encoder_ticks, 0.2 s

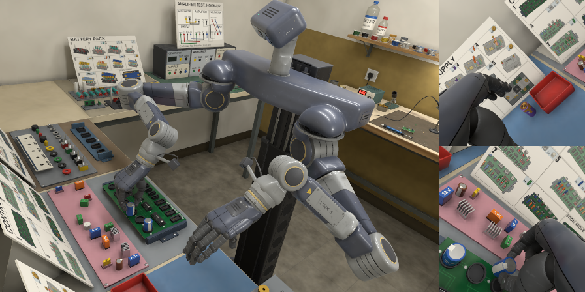R joints 42 80 -98 116 41 -79 79, 458 -109 73, 0 -1 -100, 100 2 0, 11, tips 15 28 124, 15 63 125, 6 45 62, -10 43 56, -22 41 51. L joints 73 62 -64 128 56 -84 27, 440 235 191, 19 -4 -98, -96 20 -20, 96, tips 15 12 123, 21 -106 124, 4 -106 125, -13 -107 122, -28 -104 102. Torso joints 560. Base. Camera 832 599 741, -62 -62 -48, -75 64 14
2520,2957,933,3371,2516,1150,2943,11,15,28,124,15,63,125,6,45,62,-10,43,56,-22,41,51,2881,2756,1317,3507,2686,1095,2354,96,15,12,123,21,-106,124,4,-106,125,-13,-107,122,-28,-104,102,560,0,0,2048

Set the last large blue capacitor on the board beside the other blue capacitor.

2403,2927,953,3349,2491,960,3151,0,16,40,121,17,53,122,6,45,62,-10,44,55,-22,41,51,2881,2757,1319,3507,2687,1094,2355,96,15,12,123,21,-106,124,4,-106,125,-13,-107,122,-28,-104,102,560,0,0,2048
